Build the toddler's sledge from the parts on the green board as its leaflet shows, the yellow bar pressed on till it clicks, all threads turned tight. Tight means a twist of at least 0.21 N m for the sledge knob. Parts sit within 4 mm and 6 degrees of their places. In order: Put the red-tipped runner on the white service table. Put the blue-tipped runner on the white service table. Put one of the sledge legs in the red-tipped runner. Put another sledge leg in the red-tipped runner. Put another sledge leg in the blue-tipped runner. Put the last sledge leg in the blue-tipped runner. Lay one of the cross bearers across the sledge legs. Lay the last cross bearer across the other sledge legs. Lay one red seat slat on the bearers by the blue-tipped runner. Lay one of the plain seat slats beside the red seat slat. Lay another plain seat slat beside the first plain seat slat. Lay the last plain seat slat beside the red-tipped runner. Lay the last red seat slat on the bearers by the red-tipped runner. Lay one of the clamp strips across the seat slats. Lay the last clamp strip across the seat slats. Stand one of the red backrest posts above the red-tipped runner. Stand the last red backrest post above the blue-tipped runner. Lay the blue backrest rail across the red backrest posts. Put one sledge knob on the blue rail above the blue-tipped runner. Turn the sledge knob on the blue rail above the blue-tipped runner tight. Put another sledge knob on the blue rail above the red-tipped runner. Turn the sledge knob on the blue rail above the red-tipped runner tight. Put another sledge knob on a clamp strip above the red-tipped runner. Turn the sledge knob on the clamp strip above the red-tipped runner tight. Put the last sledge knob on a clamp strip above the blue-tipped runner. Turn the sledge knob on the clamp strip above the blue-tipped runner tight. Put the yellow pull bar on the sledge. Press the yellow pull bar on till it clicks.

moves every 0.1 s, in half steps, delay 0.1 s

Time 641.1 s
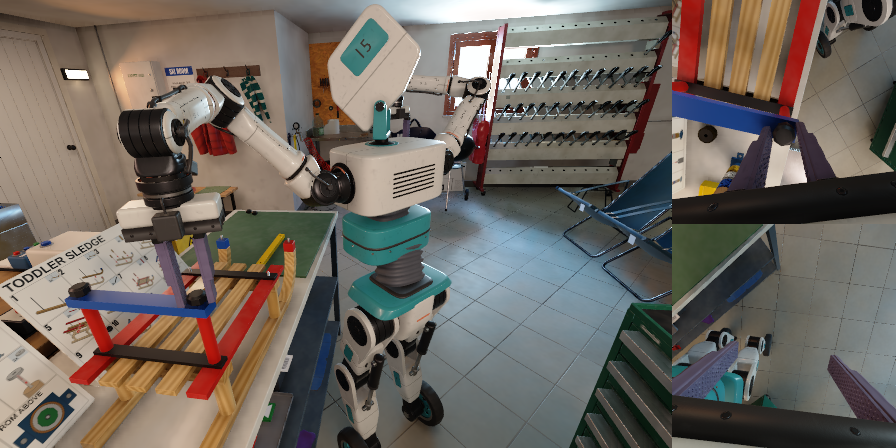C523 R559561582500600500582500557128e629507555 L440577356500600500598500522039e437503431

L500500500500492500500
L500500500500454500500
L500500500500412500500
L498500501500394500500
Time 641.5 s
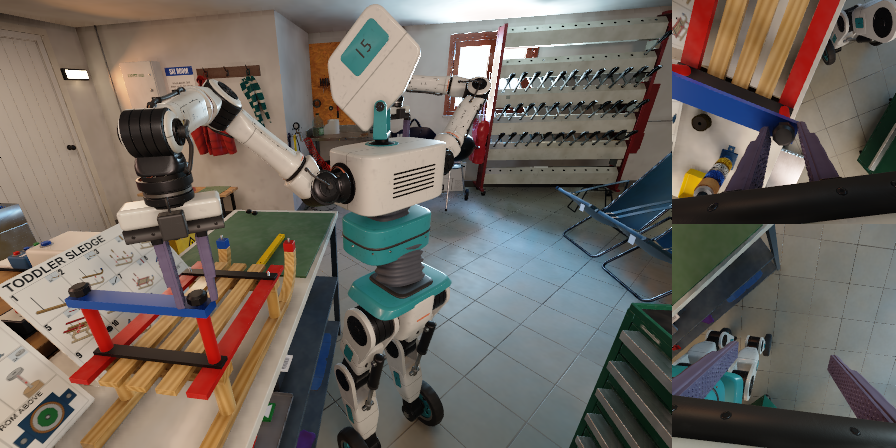C523 R559561582500600500582500557128e629506555 L440577356500600500589500545039e435504431

L500500500500392500500
L500500500500390500500
L500500500500390500500
L499500498500392500500
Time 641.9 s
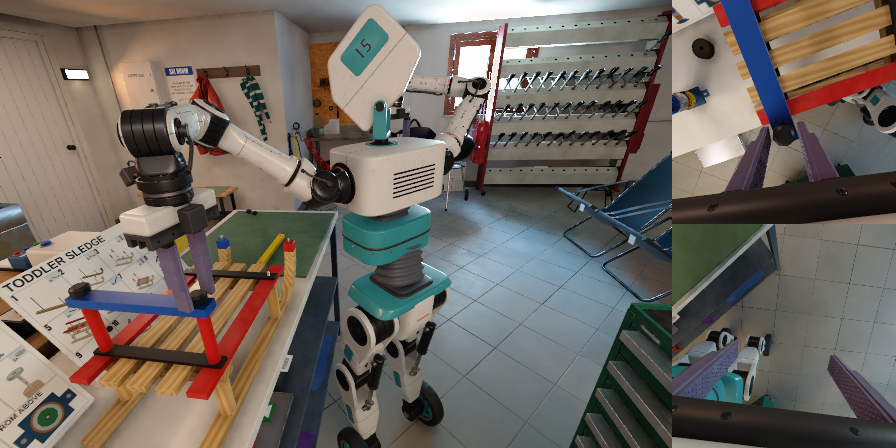C523 R559561582500600500582500557128e629507555 L440577356500600500525500597039e427513430

L500502500500392500500e483530490
L500502500501390502500
L502500499501390502500
L502500499502392499500
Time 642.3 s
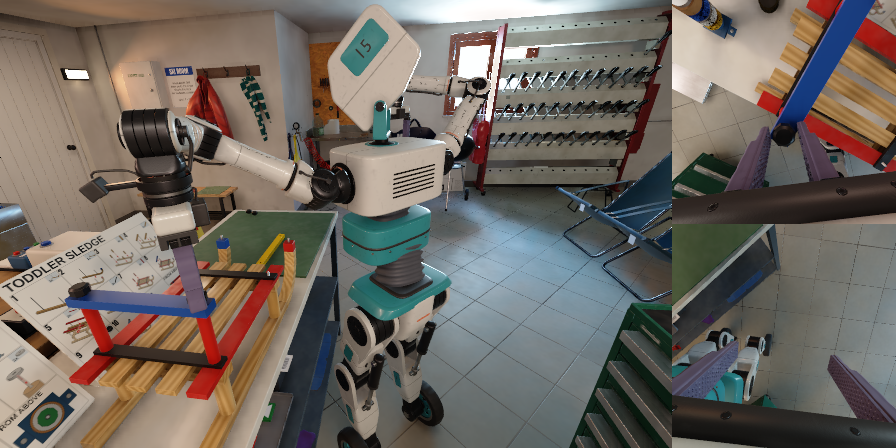C523 R559561582500600500582500557128e629507555 L440577356500600499444500583039e423521429

L500500500502392499500e492520492
L500500500500390500500e498504499
L501500502501390502500e499502498
L500500500501390502500e502498499
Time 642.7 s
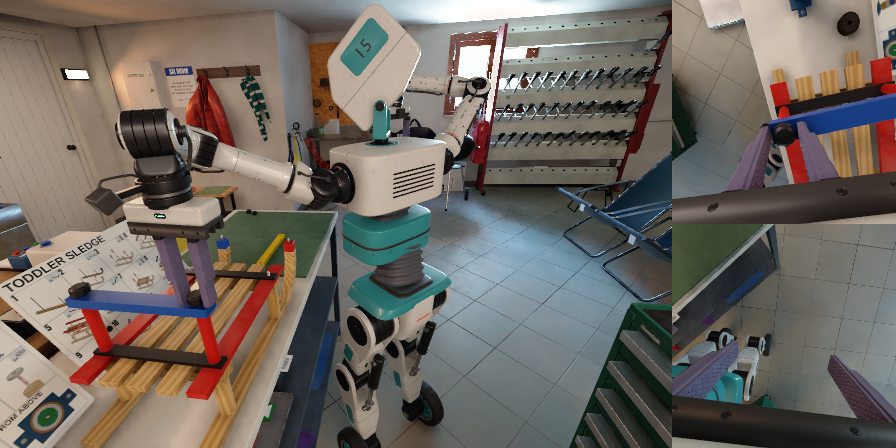C523 R559561582500600500582500557128e629506555 L440577356500600500401500514039e420525427

L499500498500390500500e503492503
L500500500500392500500e501498502
L501500502500392500500e501498502
L500500500500390500500e498502501
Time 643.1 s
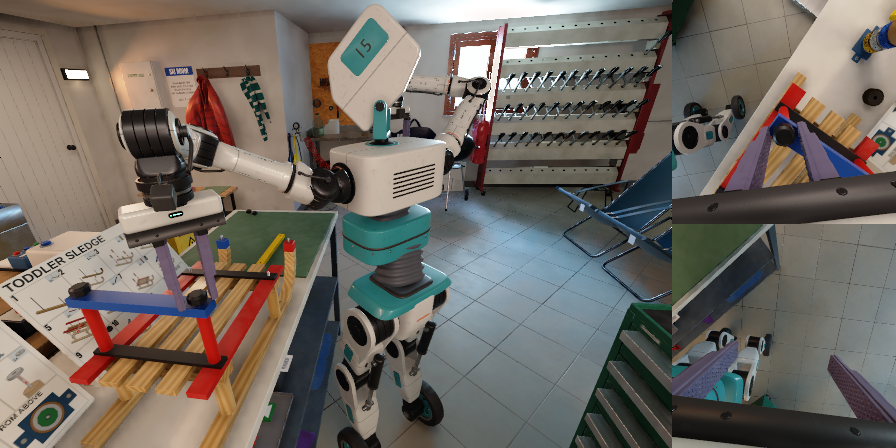C523 R559561582500600500582500557128e629506555 L440577356500600500424500435039e421525427

L498500501500390500500e500500500
L500500500500390500500e500502500
L500500500500392500500e500500500
L500500500500392500500e500500500
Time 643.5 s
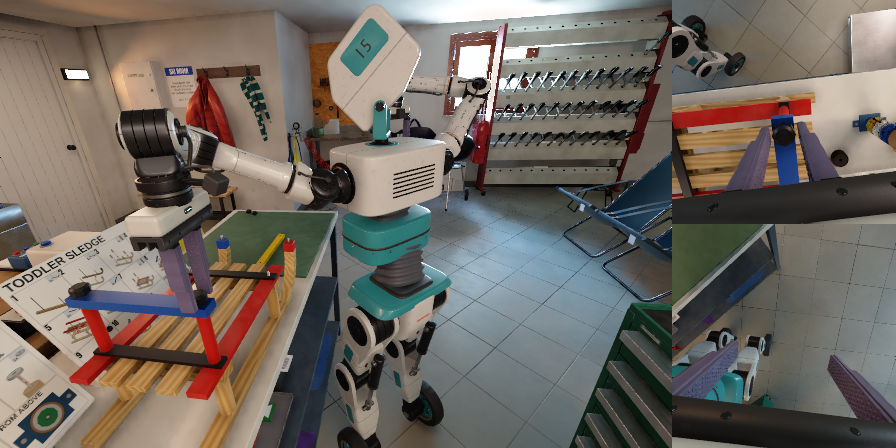C523 R559561582500600500582500557128e629507555 L440577356500600500499500400039e421525427

L500500500498390501500e501498502
L500500500498390501500e498502501
L500500500500398500483e499502498
L500500500500438500500
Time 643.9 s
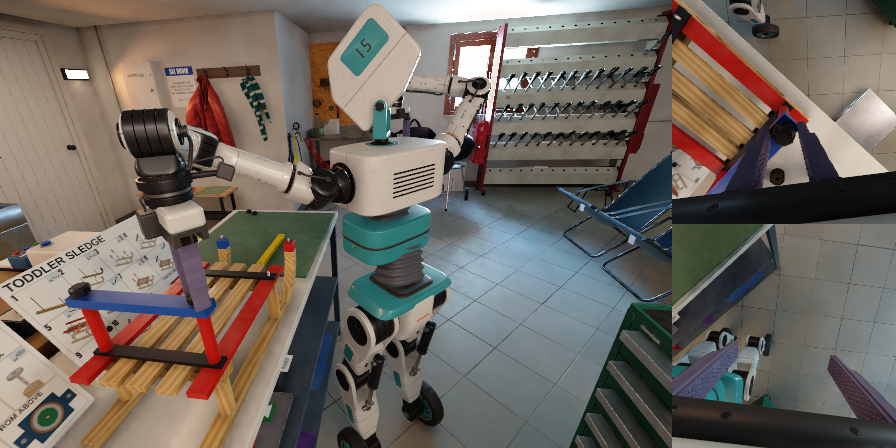C523 R559561582500600500582500557128e629506555 L440577356500600500573500432039e420525427

L500500500500480500500
hold
hold
L500500500500500500492
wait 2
L500500500500544500500
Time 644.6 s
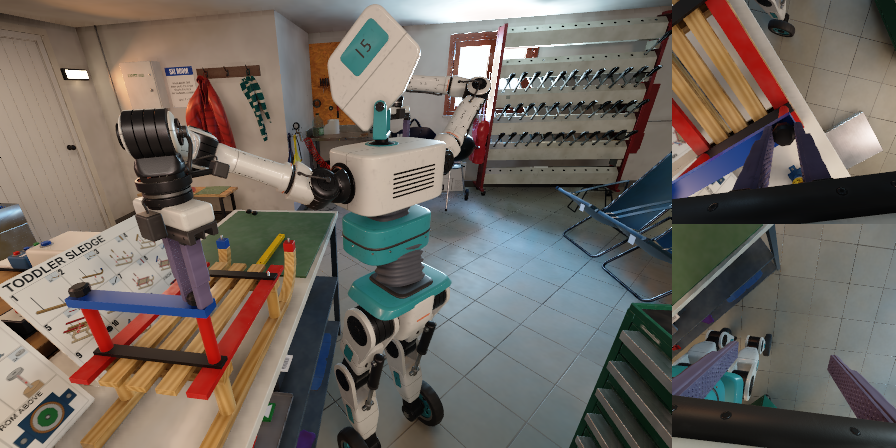C523 R559561582500600500582500557128e629507555 L440577356500600500584500446029e420526427

L500500500500588500500e513470509
L500500500500600500500
L500500500500600500500
L500500500500602500500e519466508
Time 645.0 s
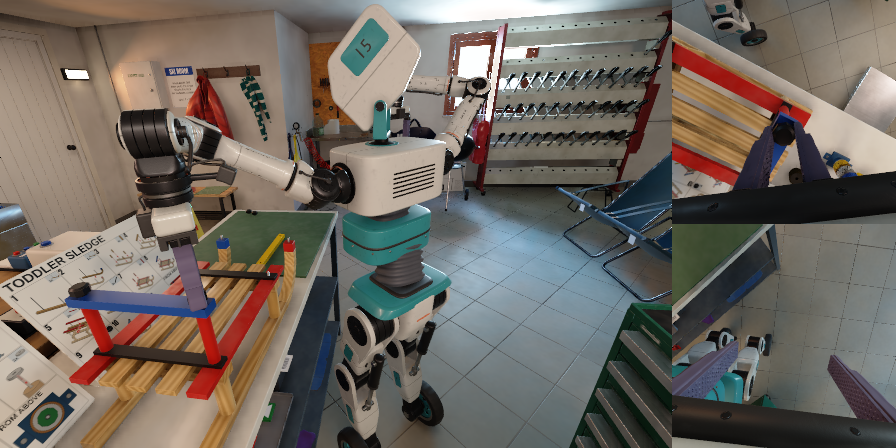C523 R559561582500600500582500557128e629506555 L440577356500600500528500404029e423520429

L500500500500602500500
L500500500500602500500
L500500500500602500500
L500500500500602500500e513482503
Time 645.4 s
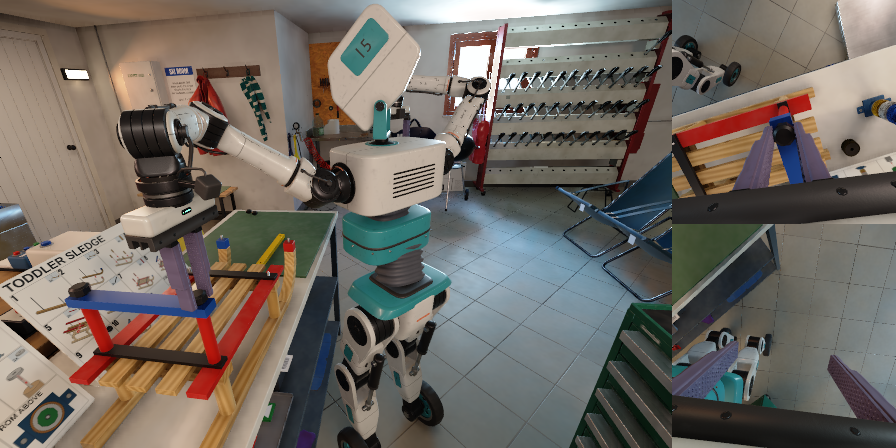C523 R559561582500600500582500557128e629506555 L440577356500600500460500408029e426514430

L500500500500600500500e504494499
L499500498500600500500e504496499
L499500498500602500500e502500499
L499500498500602500500e502498499
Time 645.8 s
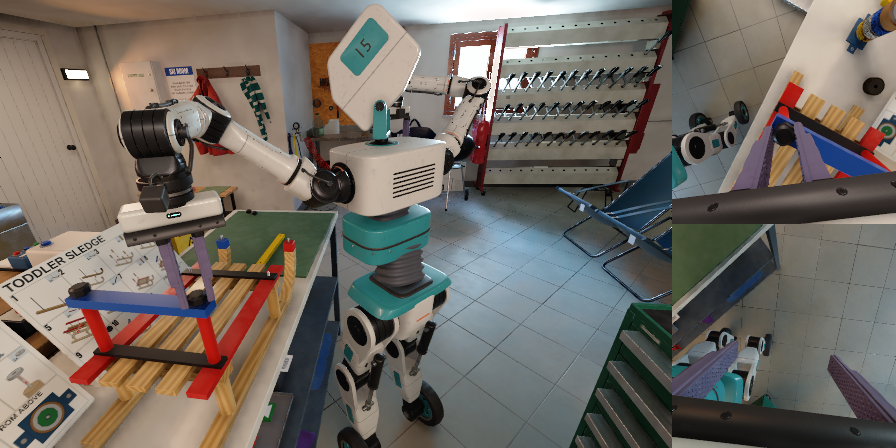C523 R559561582500600500582500557128e629507555 L440577356500600500404500472029e428512430

L499500498500602500500e500498500
L499500498500602500500e496504499
L499500498500602500500e500502500
L499500498500602500500e502500501
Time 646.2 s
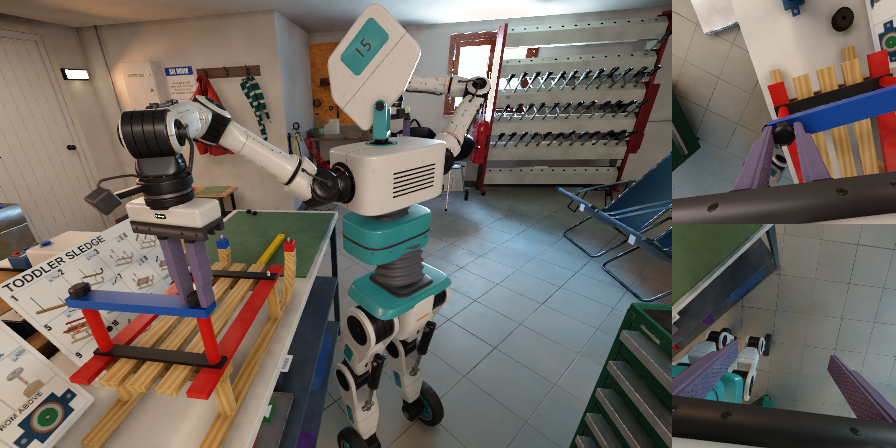C523 R559561582500600500582500557128e629506555 L440577356500600500408500539029e428511430

L499500498500602500500e501500502
L499500498500602500500e498500501
L499500498500602500500e498502501
L499500498500602500500e499502502
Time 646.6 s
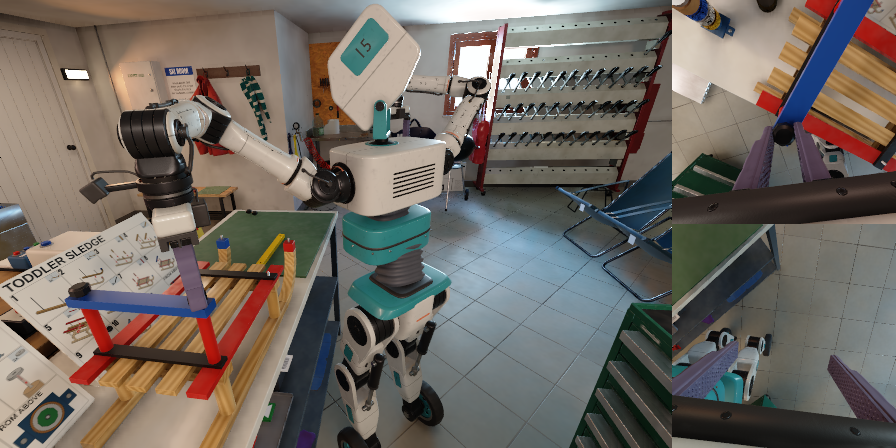C523 R559561582500600500582500557128e629506555 L440577356500600500463500593029e429511430

L499500498498602501500e503496503
L499500498498602501500e501500502
L500500500500600500500
L500500500500600500500
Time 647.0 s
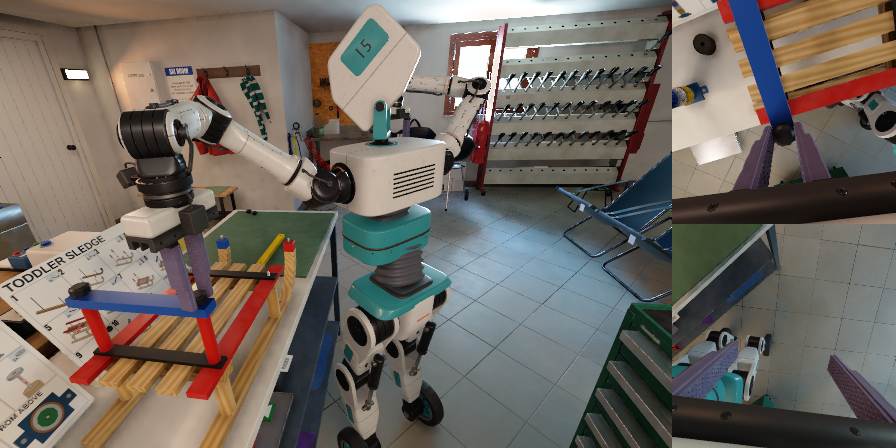C523 R559561582500600500582500557128e629507555 L440577356500600500540500592029e429511430

L500500500498602501500
L500500500498602501500
L500500500500594500500
L500500500500558500500
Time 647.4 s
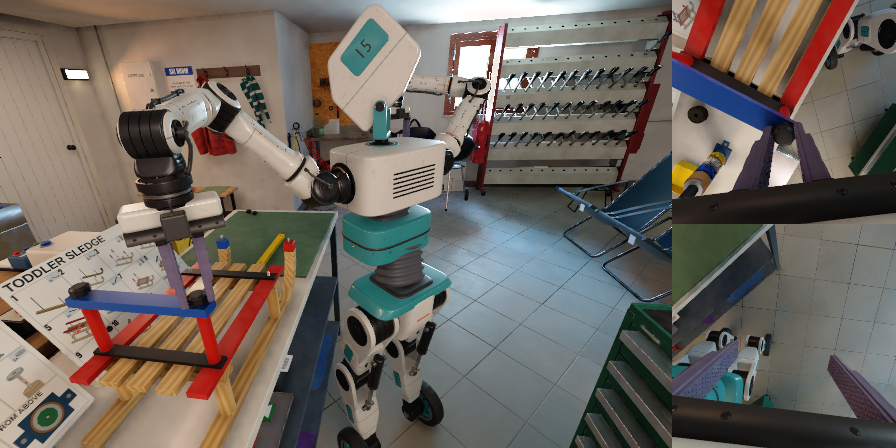C523 R559561582500600500582500557128e629507555 L440578356500600500593500538029e434505431

hold
L500498500500502500500
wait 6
L500498500500500500510
L500498500500500500509
hold
hold
hold
hold
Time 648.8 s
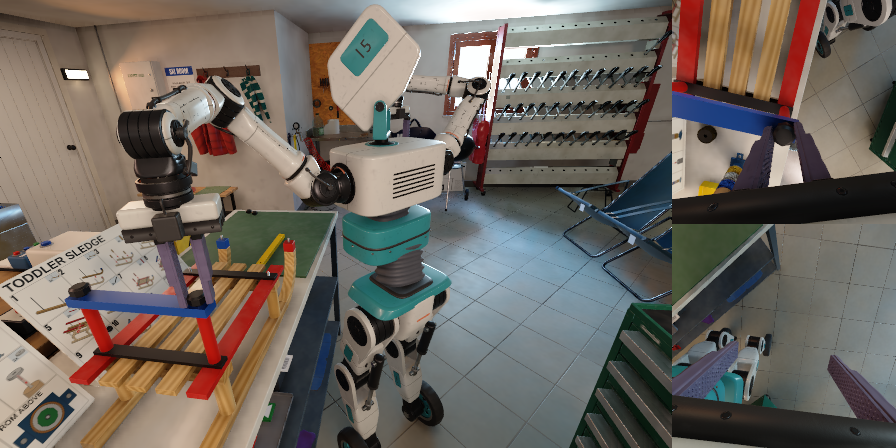C523 R559561582500600500582500557128e629507555 L440578356500600500598500522029e437503431

hold
hold
L501500502500476500500
L500500500500430500500
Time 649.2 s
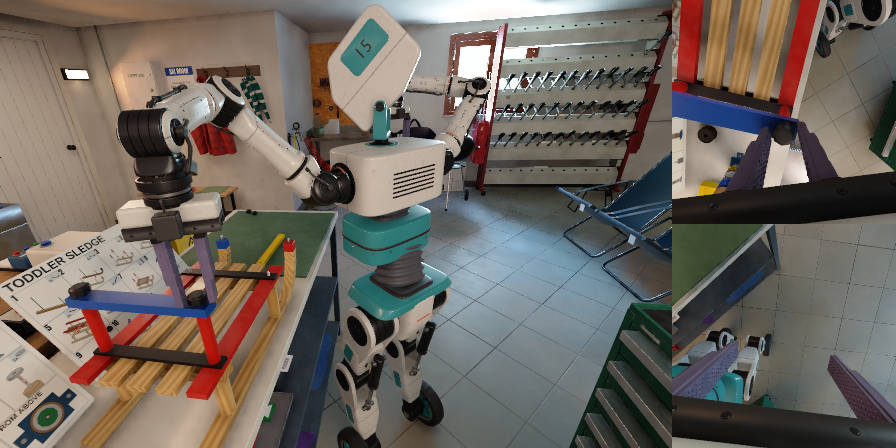C523 R559561582500600500582500557128e629507555 L440577356500600500597500524038e437503431

L500500500500400500500
L500500500500392500500
L500502500500390500500
L500502500500390500500
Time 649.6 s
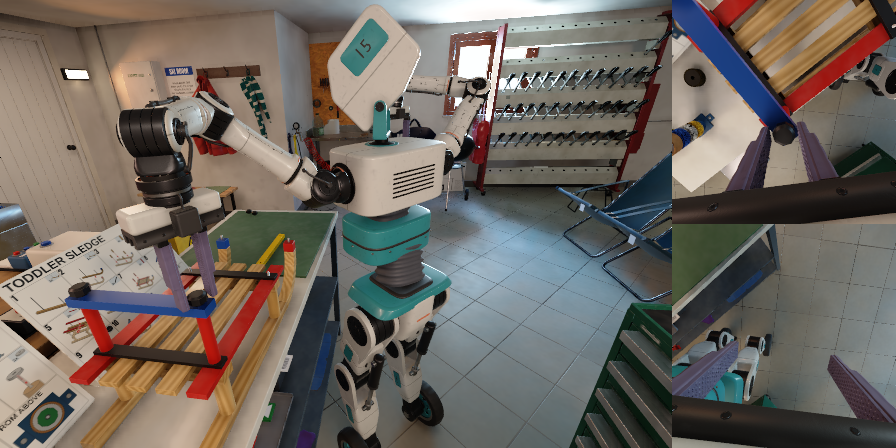C523 R559561582500600500582500557128e629507555 L440577356500600500554500584038e430510431

L500500500501392502500
L500500500501392502500e481530492
L500500500500390500500
L500500500500390500500
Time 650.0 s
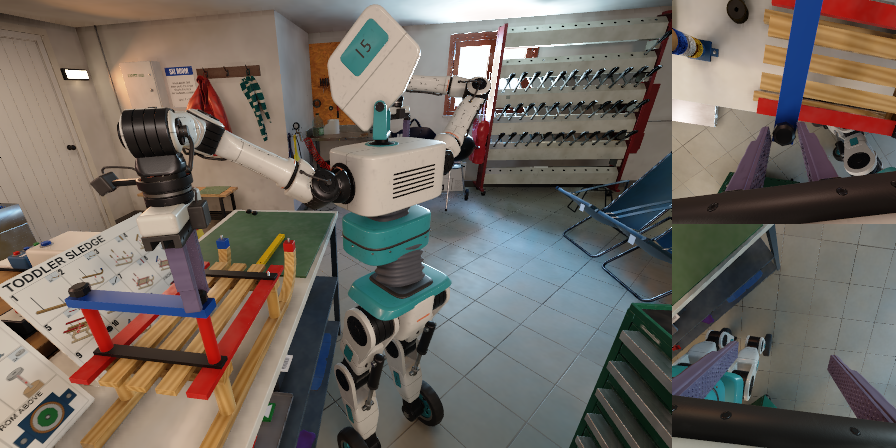C523 R559561582500600500582500557128e629507555 L440577356500600499473500596038e424518429

L500500500501392502500
L500502500501392502500
L500500500502390499500e497508495
L501500502502390499500
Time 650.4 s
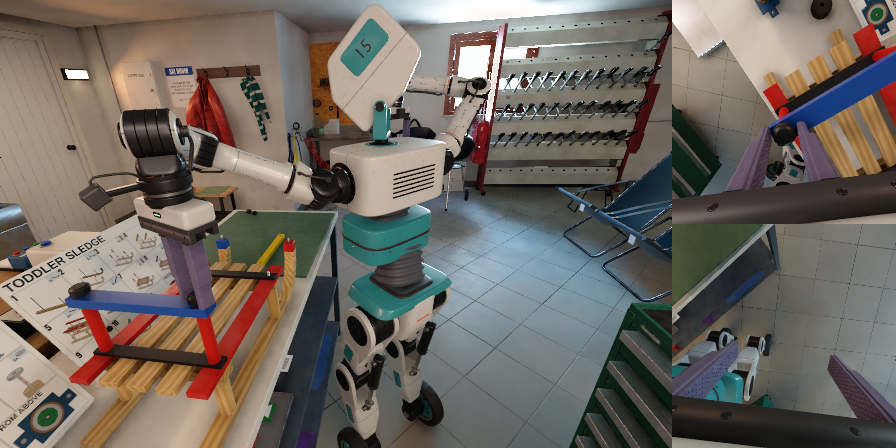C523 R559561582500600500582500557128e629507555 L440577356500600499410501544038e420526427

L501500502501390502500e502496501
L500500500498390501500e502496501
L500498500500392500500e502494501
L500500500500392500500e499502498
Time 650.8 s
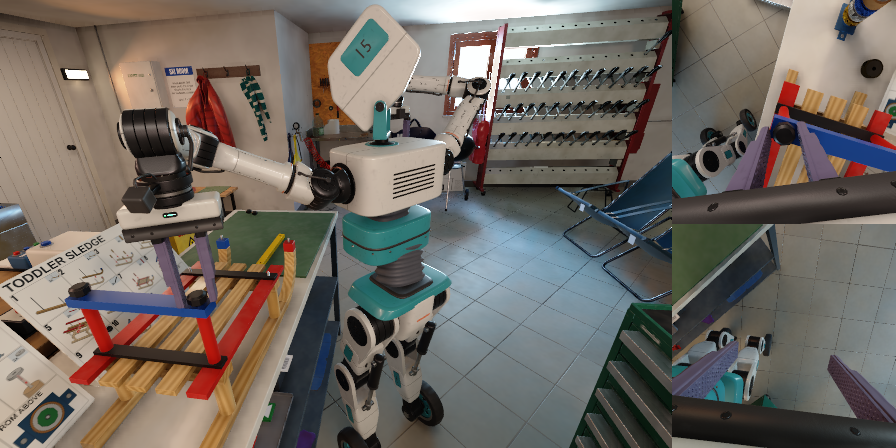C523 R559561582500600500582500557128e629507555 L440577356500600500408500462038e420525427

L500500500501390502500e500498500
L500500500501390502500e500500500
L500500500500390500500e502494501
L500500500500390500500e499502502
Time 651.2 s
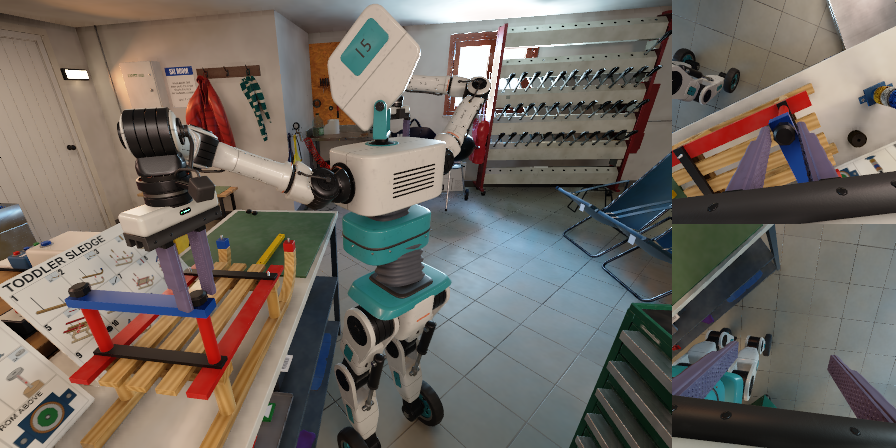C523 R559561582500600500582500557128e629506555 L440577356500600500467500405038e421525427

L500500500500392500500e501498502
L500500500500392500500e498504501
L500500500500390500500e501498502
L499500498500390500500e500502500
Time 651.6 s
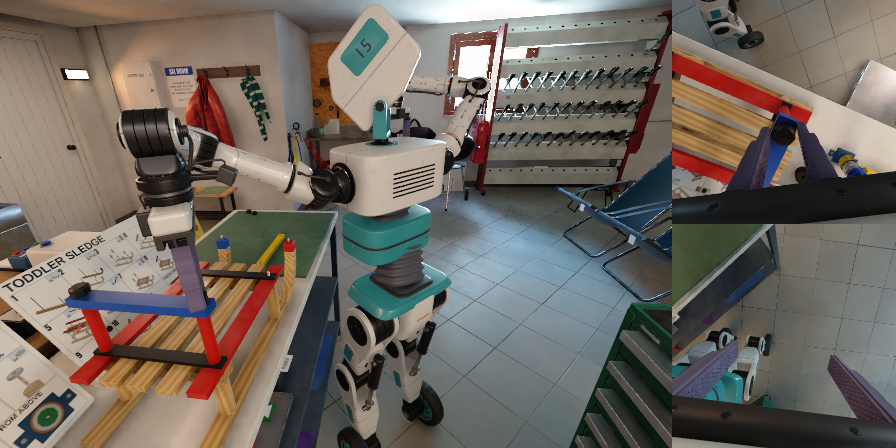C523 R559561582500600500582500557128e629506555 L440577356500600500549500413038e420525427

L500500500500416500484e500502500
L500500500500460500500
hold
hold
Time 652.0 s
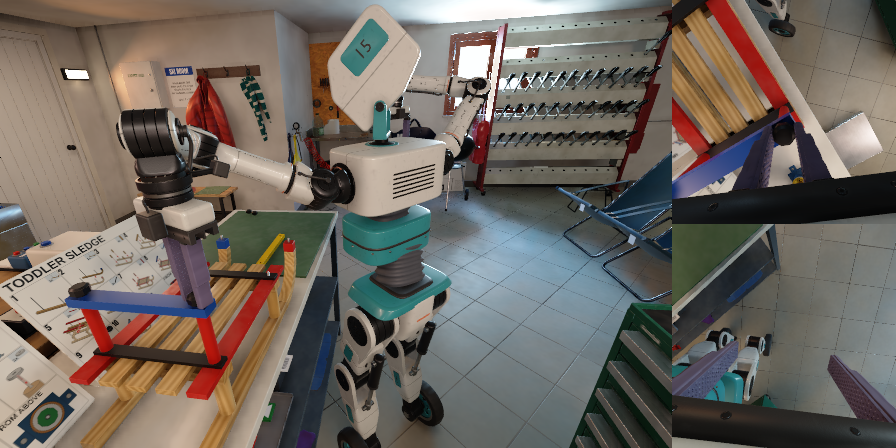C523 R559561582500600500582500557128e629507555 L440577356500600500585500447029e421525427

hold
L500500500500502500492
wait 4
L500502500
hold
hold
L500502500500542500500
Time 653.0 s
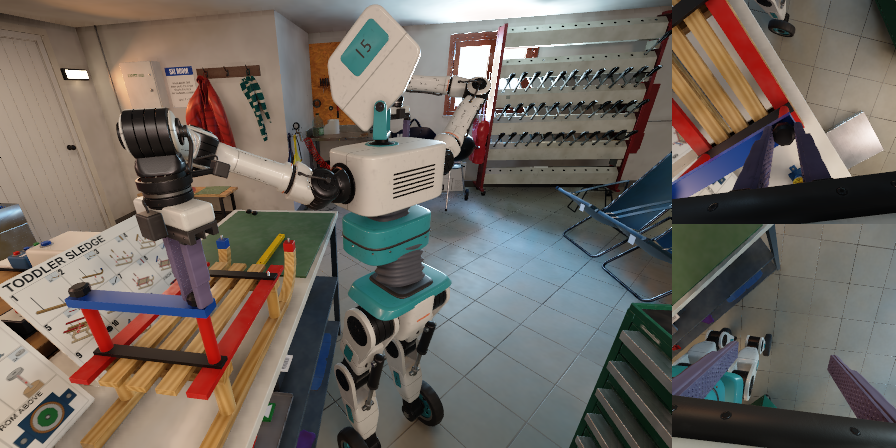C523 R559561582500600500582500557128e629507555 L440577356500600500584500446029e421525427

L500502500500584500500e509476510
L500502500500596500500
L500502500500596500500e515468510
L500502500500598500500
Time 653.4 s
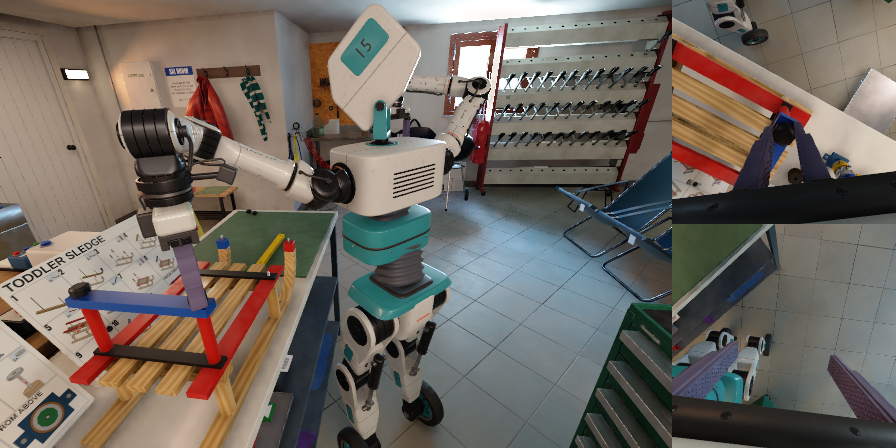C523 R559561582500600500582500557128e629506555 L440577356500600500539500408029e422521428

L500502500500598500500
L500502500500598500500e521466509
L500502500500598500500
L500502500500598500500e512484505
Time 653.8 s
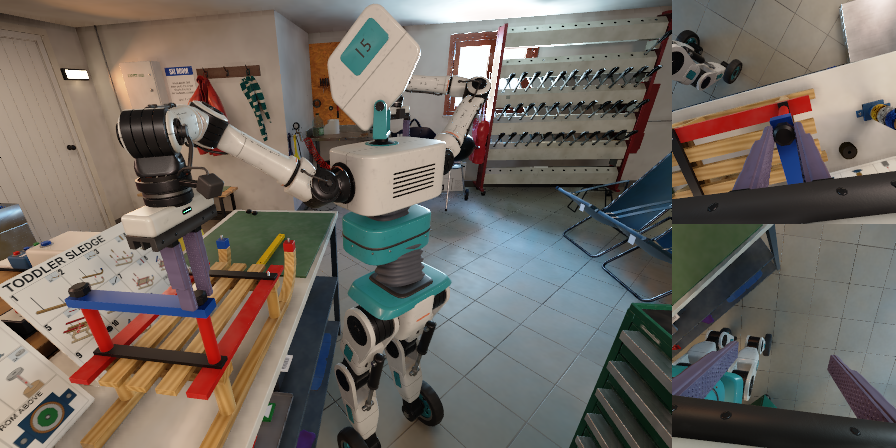C523 R559561582500600500582500557128e629506555 L440577356500600500465500406029e427514430

L498502501500598500500e505494503
L498502501500598500500e501500502
L500502500500598500500e498502501
L500502500500598500500e501498502
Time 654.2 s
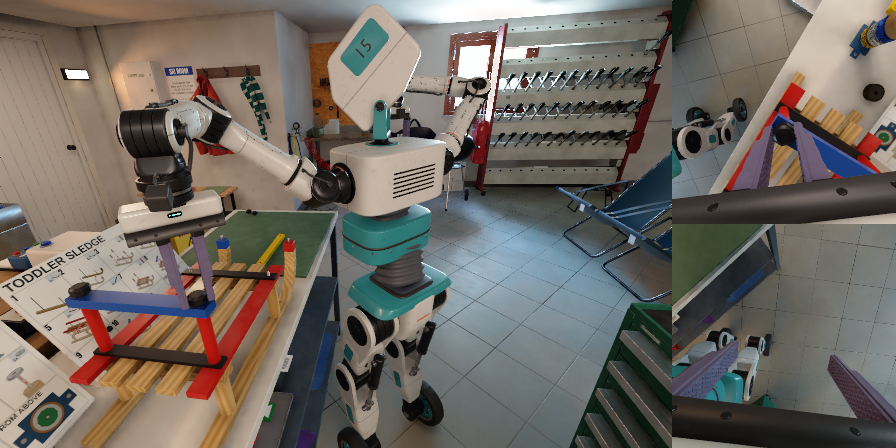C523 R559561582500600500582500557128e629506555 L440577356500600500410500456029e428511430

L500502500500598500500e498502501
L500502500500598500500e501500502
L500502500500598500500e501500502
L500502500500598500500e494506500
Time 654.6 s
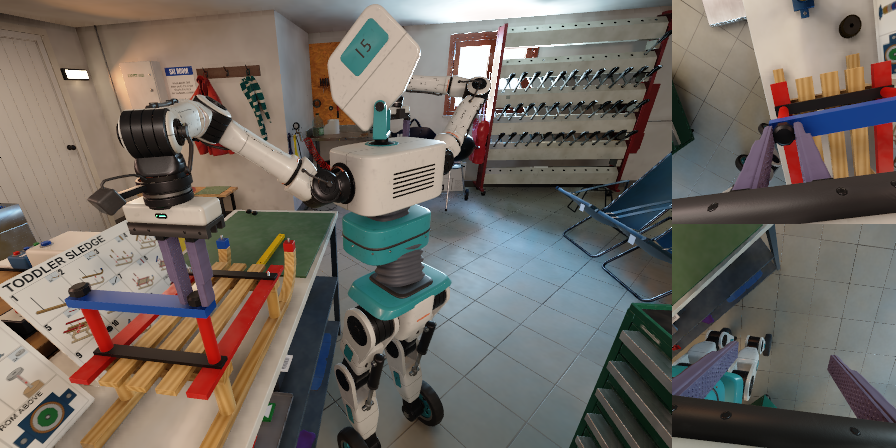C523 R559561582500600500582500557128e629506555 L440577356500600500405500530029e429511430

L500502500500598500500e496502501
L500502500500598500500e501500502
L500502500500596500500e500502500
L500502500500584500500e498502501
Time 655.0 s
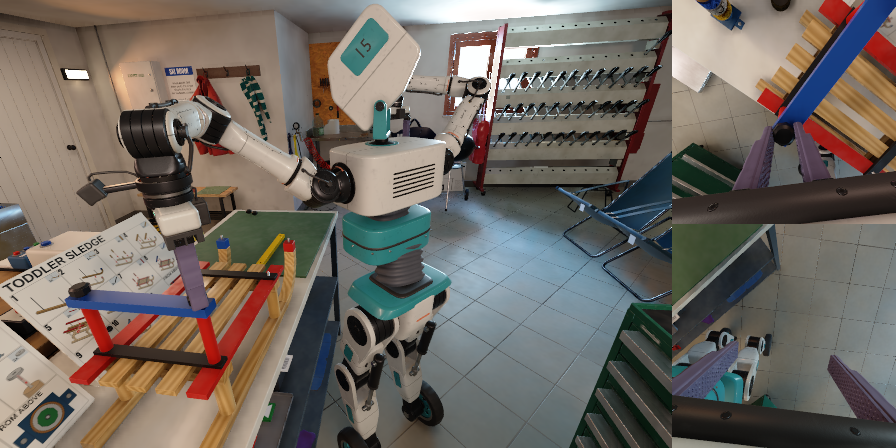C523 R559561582500600500582500557128e629506555 L440577356500600500451500587029e428511430

L500502500500572500500
L500502500500566500500e498502501
L500502500500566500500
L500502500500566500500e499502502
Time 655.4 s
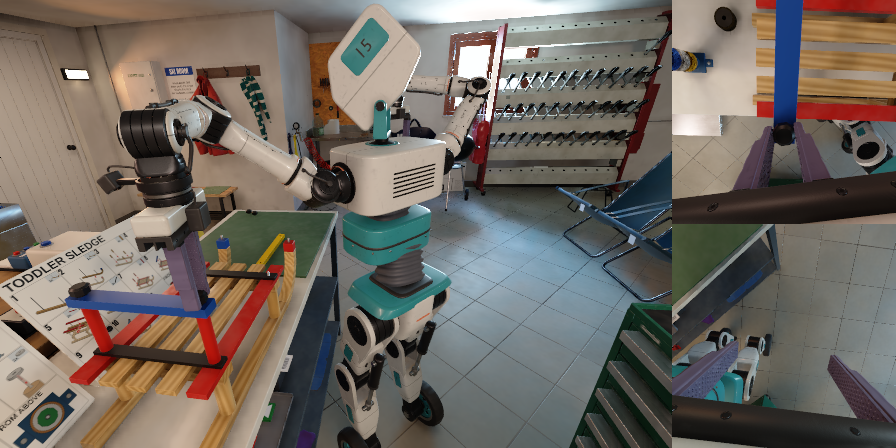C523 R559561582500600500582500557128e629506555 L440577356500600500504500600029e428511430

L500502500500566500500e496506501
L500502500500566500500
L500502500500562500500
L500502500500540500500
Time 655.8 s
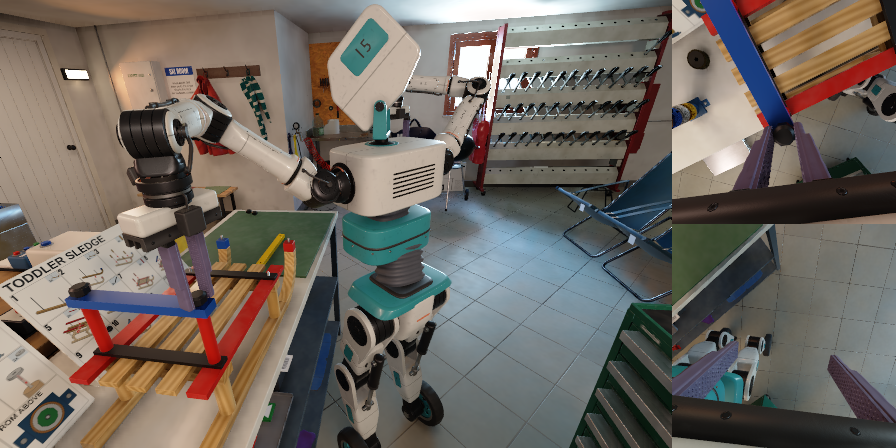C523 R559561582500600500582500557128e629507555 L440577356500600500551500586029e429511430

hold
hold
L500502500500530500500
L500502500500554500500
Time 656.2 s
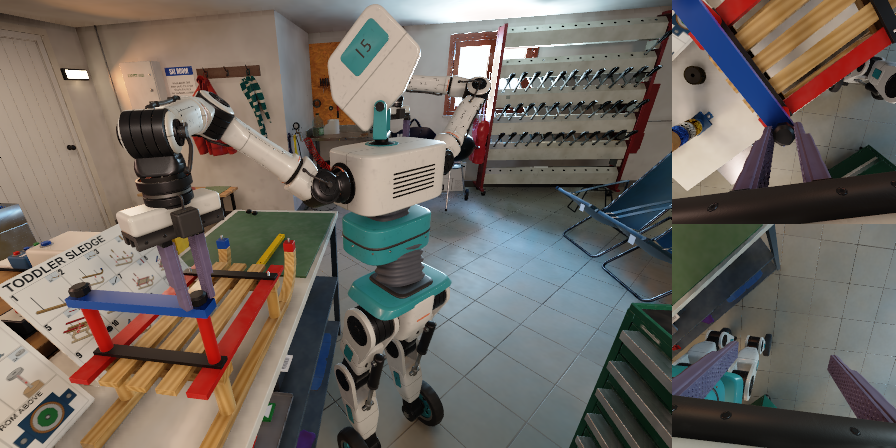C523 R559561582500600500582500557128e629506555 L440577356500600500563500578029e430509430

L500502500500540500500
hold
hold
L500502500500502500511
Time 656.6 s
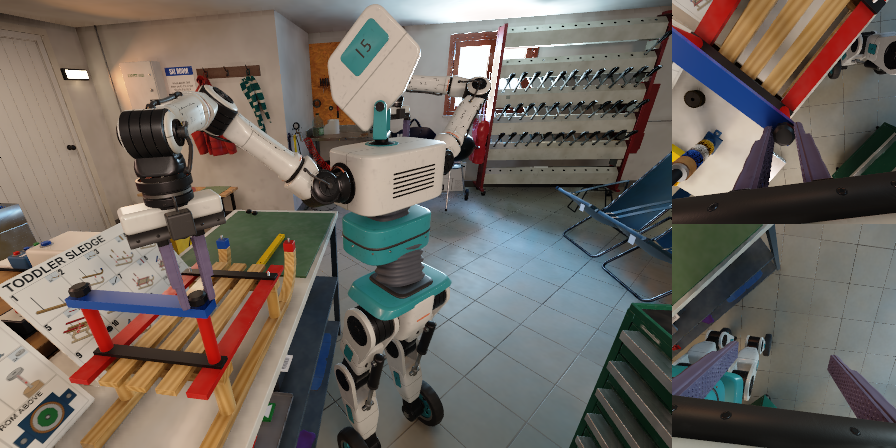C523 R559561582500600500582500557128e629506555 L440577356500600500579500561029e433507431

hold
hold
hold
hold
hold
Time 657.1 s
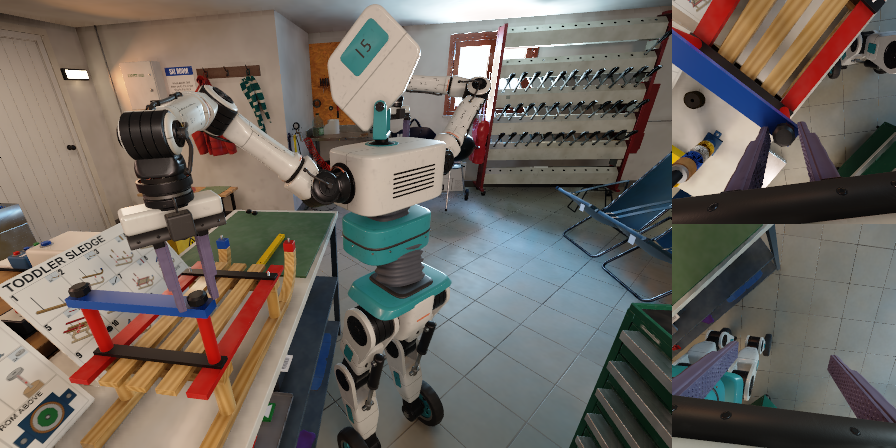C523 R559561582500600500582500557128e629507555 L440578356500600500579500561040e433507431

L500494500
L500468500
L500440500
L500432500
L500440500
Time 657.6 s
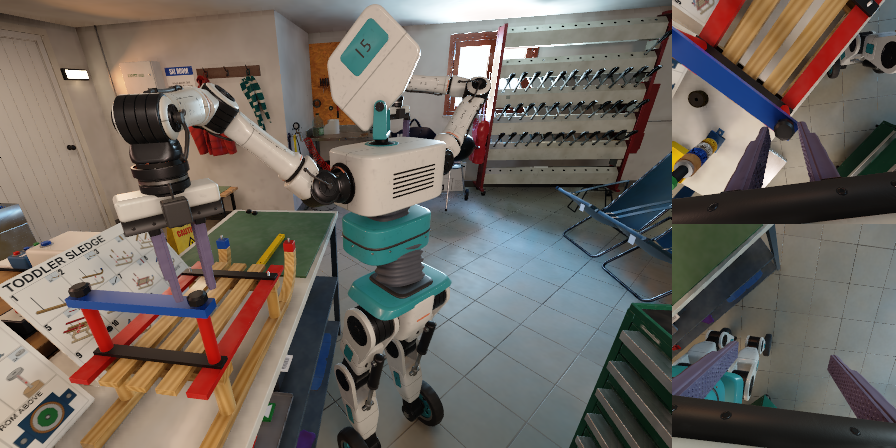C523 R559561582500600500582500557128e629506555 L440571356500600500580500561040e434505431

L500466500
hold
hold
hold
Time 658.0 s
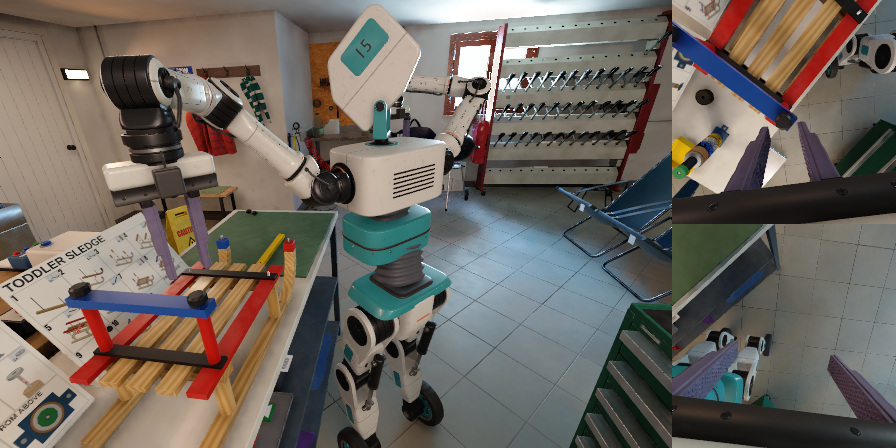C523 R559561582500600500582500557128e629506555 L440562356500600500579500561040e436503431

hold
B500500497
B500500490
B500500479
B500500467
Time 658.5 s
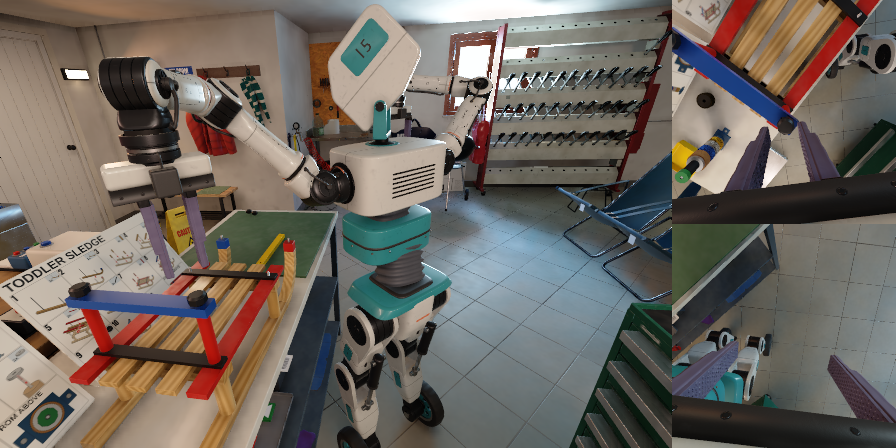C523 R562561581500600500583500555128e630506554 L437563358500600500581500559040e435503432

R502500499 B500500456
L499500503 B500500448
B500500440
B500500434
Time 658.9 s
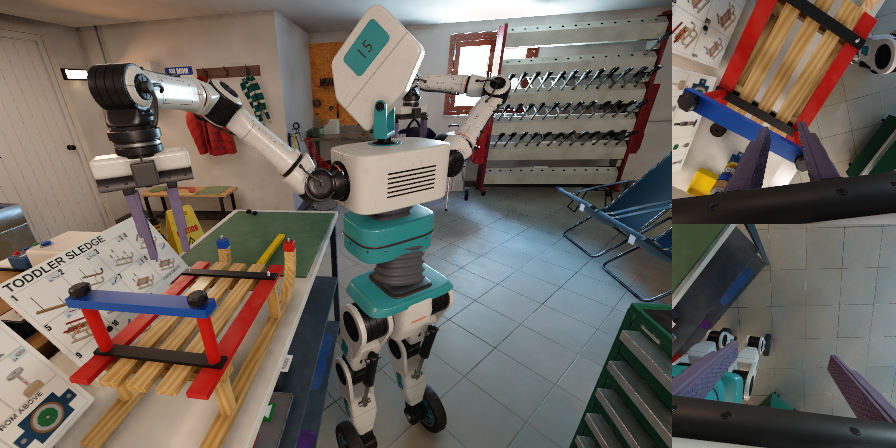C523 R580561576500600500591500541128e643507538 L419563378500600500590500545040e430504452

R503500501 B500500429
L500498500 B500500426
B500500424
B500500424
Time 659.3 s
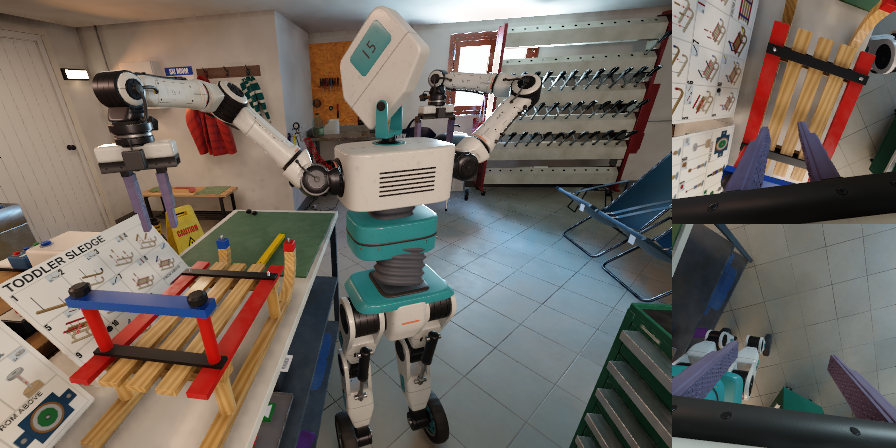C523 R600561567500600500598500522128e653507520 L403562405500600500597500526040e428504472

B500500426
B500500430
B500500435
B500500442
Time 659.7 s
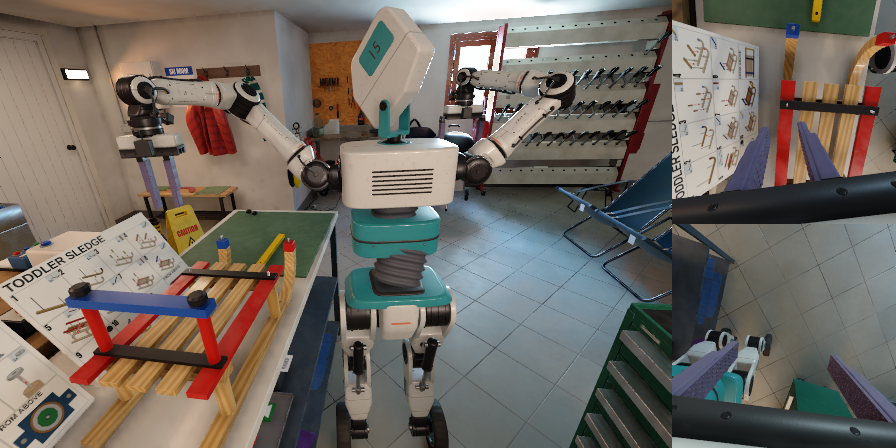C523 R620561552500600500600500499128e661507493 L391562438500600500600500504040e431504498

B500500451
R497500500 B500500460
B500500470
L501500498 B500500481
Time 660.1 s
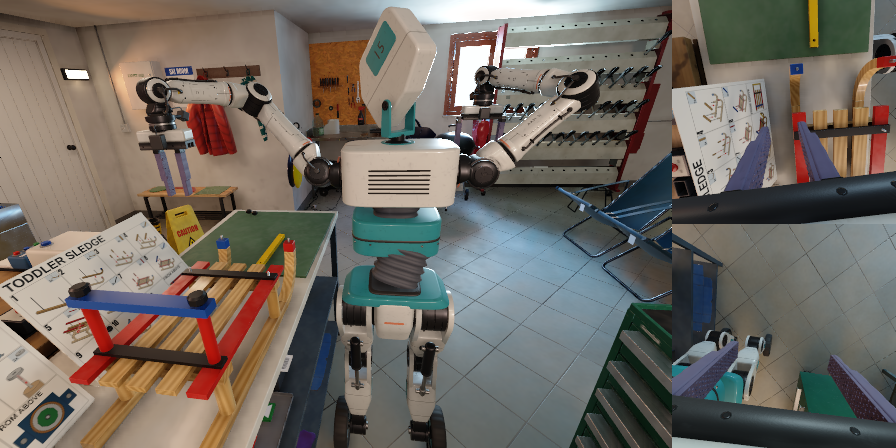C523 R630561540500600500599500485128e662507475 L388562460500600500599500489040e436504516

B500500492
R499500502 L499500497 B505500499
B515500501
B527500500
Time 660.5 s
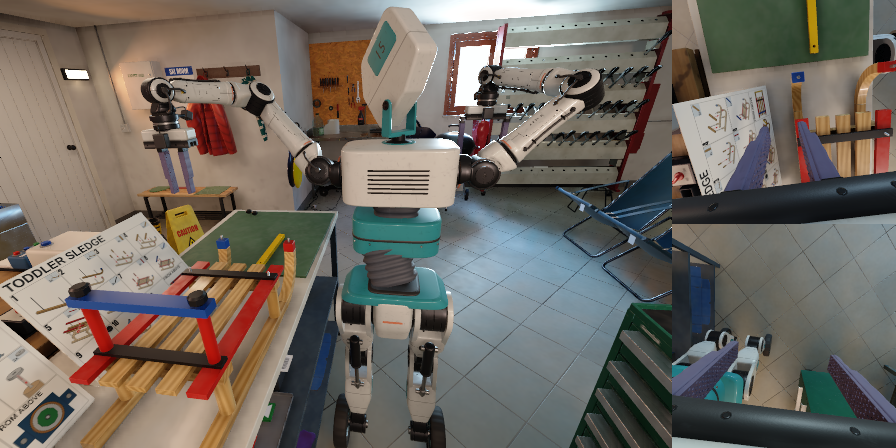C523 R632561540500600500598500482128e662507472 L388562464500600500599500487040e438503520

B538500499
B548500500
B555500500
B559500500
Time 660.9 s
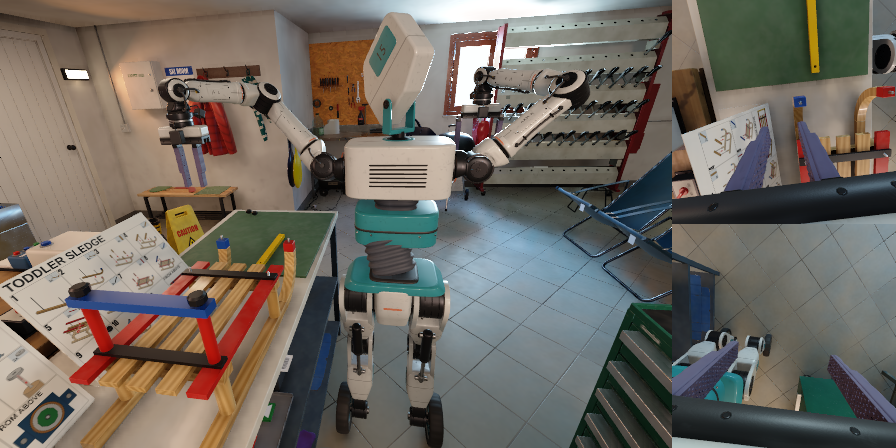C523 R635561558500600500598500482128e665506487 L391562483500600500599500487040e440503535

B562500500
B564500500
B563500500
B559500500
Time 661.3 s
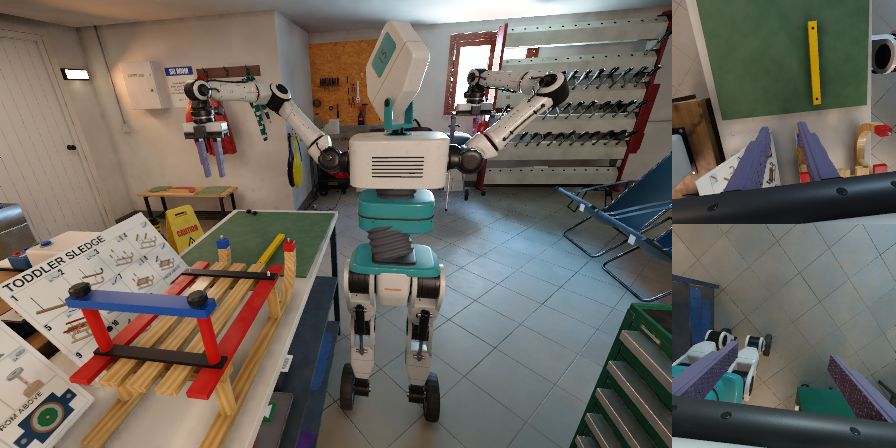C523 R640561586500600500598500482128e670506515 L396562511500600500599500487040e445503563

B553500500
B546500500
B537500500
B527500500
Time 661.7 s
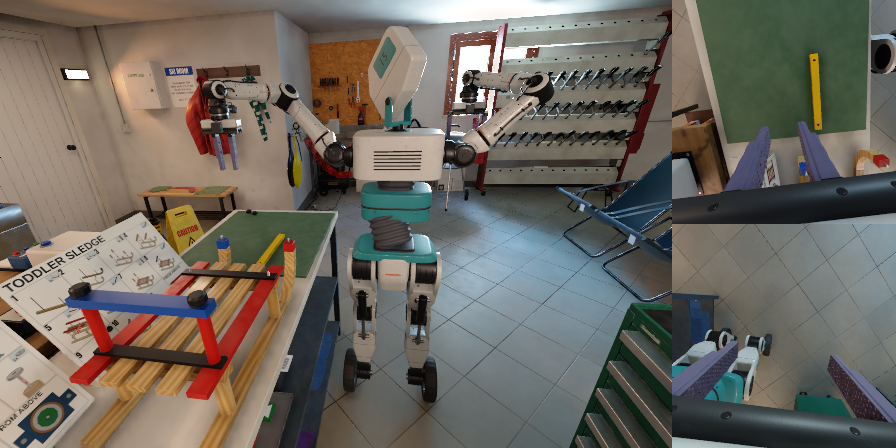C523 R644561609500600500598500482128e674506539 L400562534500600500599500487040e450503587

B516500500
hold
hold
hold
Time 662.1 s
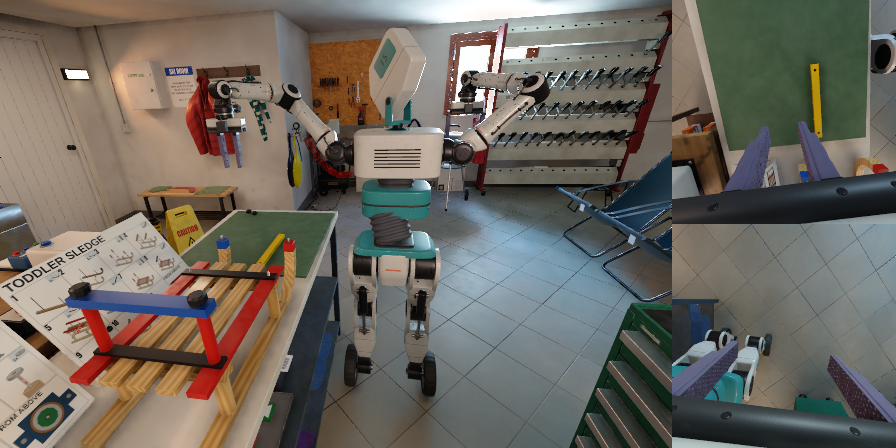C523 R645561614500600500598500482128e675506547 L401562539500600500599500487040e451503594

hold
hold
hold
hold
